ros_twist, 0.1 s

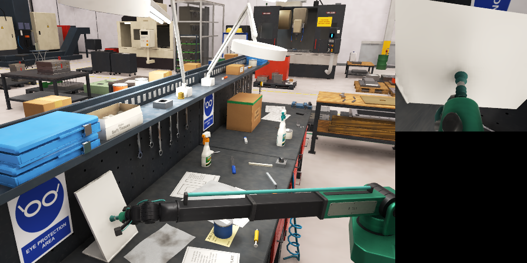R 1055 620 118, 92 0 -39, 37 34 87, 0. Camera 338 1439 837, 37 -87 -32, -92 -39 1

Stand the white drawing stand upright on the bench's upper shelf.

twist: {linear: {x: -0.009, y: -0.004, z: 0.020}, angular: {x: 0.00, y: 0.00, z: 0.00}}
gripper: {position: 0.000}
